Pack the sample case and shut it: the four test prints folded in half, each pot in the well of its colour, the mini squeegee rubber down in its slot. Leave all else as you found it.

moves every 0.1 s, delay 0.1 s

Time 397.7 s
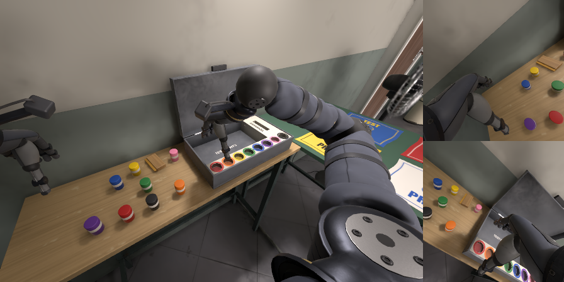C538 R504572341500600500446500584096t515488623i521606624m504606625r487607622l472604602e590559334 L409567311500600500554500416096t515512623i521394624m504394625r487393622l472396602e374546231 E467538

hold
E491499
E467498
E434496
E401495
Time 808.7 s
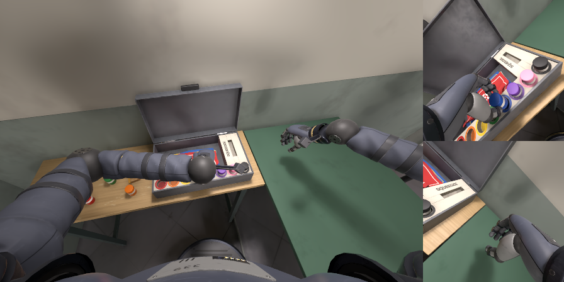C552 R581631348500600500464500593020t515529624i521565625m504564625r487565621l472566609e635565261 L500638325500600500498500400028t516476625i524432626m506434625r490457556l478458551e418592303 E500552

hold
L500500500
L500501500
L501502500
L500503500
L500505500
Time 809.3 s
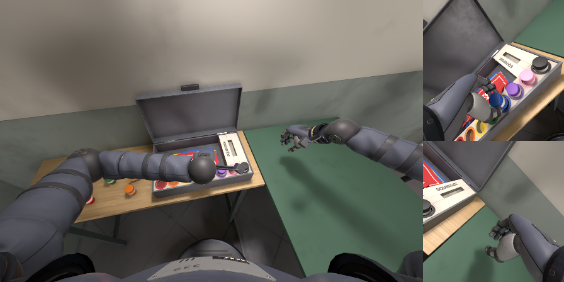C552 R581631348500600500464500593020t515529624i521565625m504564625r487565621l472566609e635565261 L500639325500600500498500400028t516476625i524432626m506434625r490457556l478458551e418593303 E500552

L500507500
L500507500
L500507500
L500507500
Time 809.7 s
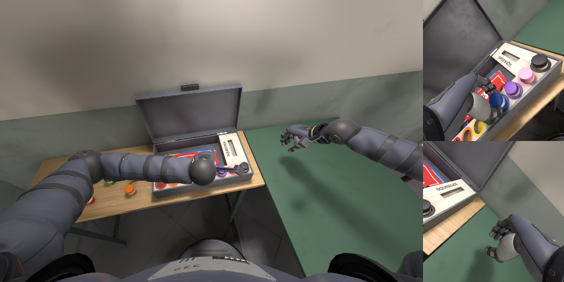C552 R581631348500600500464500593020t515529624i521565625m504564625r487565621l472566609e636565261 L500642325499600500498500400028t516476625i524432626m506434625r490457556l478458551e418594302 E500552

L499507500
L499505500
L500503500
L500502499
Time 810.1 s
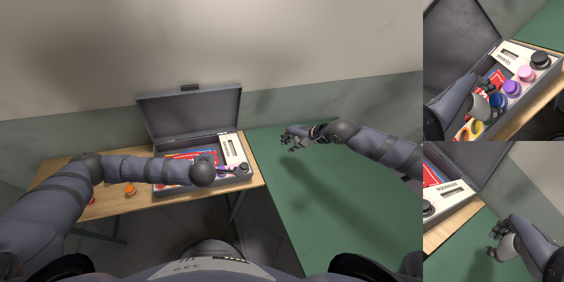C552 R581631348500600500464500593020t515529624i521565625m504564625r487565621l472566609e636565261 L500644325500600500498500400028t516476625i524432626m506434625r490457556l478458551e418595301 E500552

hold
L500500500
hold
hold
hold
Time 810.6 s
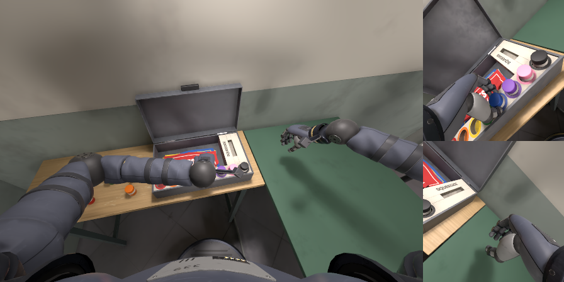C552 R581631348500600500464500593020t515529624i521565625m504564625r487565621l472566609e636565261 L500645325500600500498500400028t516476625i524432626m506434625r490457556l478458551e418595301 E500552

Lt500495499i499503499m500501499
Lt500499500i500500501m500501500
Lt500501500i500498500m500498500
Lt500503500i500497500m500497500
Lt500504500i500496499m500496500
Lt500507500i500492500m500491500r500501502l500501501
Lt500507500i500491500m500490500r500502504l500500503
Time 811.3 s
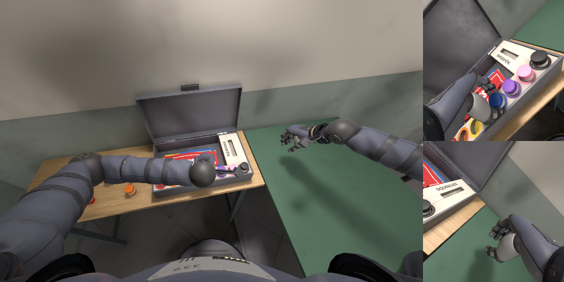C552 R581631348500600500464500593020t515529624i521565625m504564625r487565621l472566609e636565261 L500645325500600500498500400034t515479625i524429626m506431625r490457556l478458551e418595301 E500552

Lr500501503l500501503
Li500497500r500501506l501502506
hold
Lr500501505l500500503
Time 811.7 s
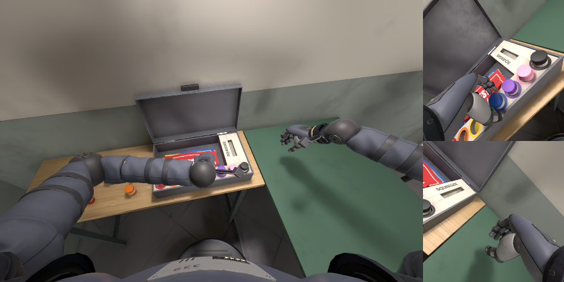C552 R581631348500600500464500593020t515529624i521565625m504564625r487565621l472566609e636565261 L500645325500600500498500400050t515485625i524421626m506421625r490459560l478460555e418595301 E500552

Ll500500502
Lr500500502
hold
hold
L499495499t500502500i500498500m500498500
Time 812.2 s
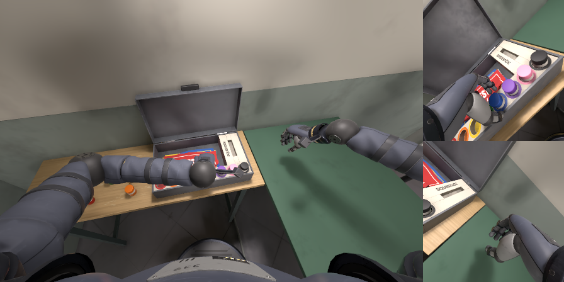C552 R581631348500600500464500593020t515529624i521565625m504564625r487565621l472566609e636565261 L500645325500600500498500400050t515486625i524421626m506421625r490460566l478461559e418595301 E500552

L499490499
L498484500e498491506
L496481500
L486483500
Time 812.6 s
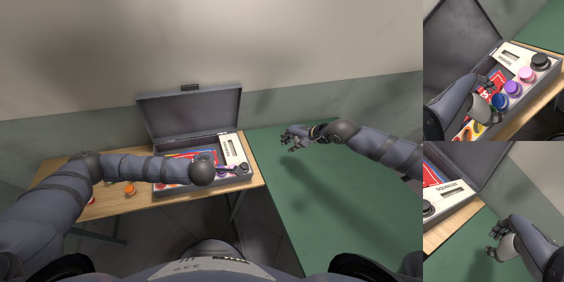C552 R581631348500600500464500593020t515529624i521565625m504564625r487565621l472566609e636565261 L499639325500600500498500400054t515487625i524419626m506419625r490460566l478461559e417592303 E500552

L475487499
L468492499500498500500
L466495499500496500500
L465498499500495500500e469490486
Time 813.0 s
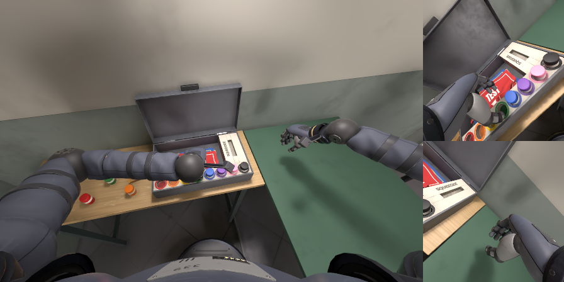C552 R581631348500600500464500593020t515529624i521565625m504564625r487565621l472566609e636565261 L488634325500600500500500400054t515488625i524419626m506419625r490460566l478461559e406589299 E500552

L464499499500494500500e468488484
L462499499500495500500
L461499499500495500500
L460499499500495500500
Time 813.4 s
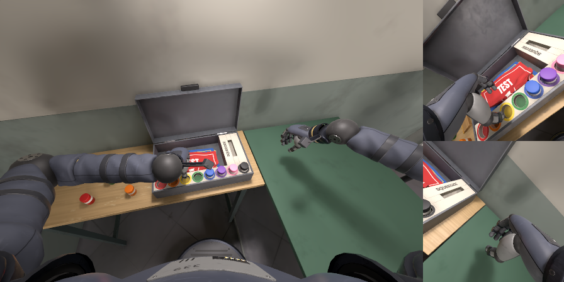C552 R581631348500600500464500593020t515529624i521565625m504564625r487565621l472566609e635565261 L472634324500600500508500400054t515488625i524419626m506419625r490460566l478461559e391584290 E500552

L459499500500495500500
L458500500499496500500e469481471
L458500499499496500500e470478470
L456500499500495500500e474478468
